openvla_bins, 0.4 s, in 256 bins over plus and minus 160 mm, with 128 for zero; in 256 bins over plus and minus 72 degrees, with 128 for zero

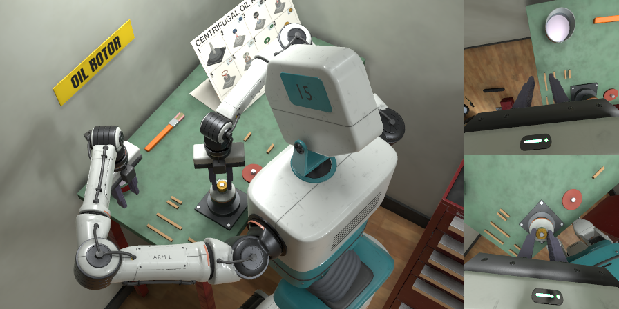R -28 83 1539, 4 57 82, 100 -5 -1, 29. L -276 111 1481, 4 57 82, 56 -69 45, 39. Base. Camera 2276, -4 -57 -82

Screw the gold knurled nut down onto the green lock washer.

128 128 128 128 131 133 1 128 128 128 128 128 128 77 128 128 128
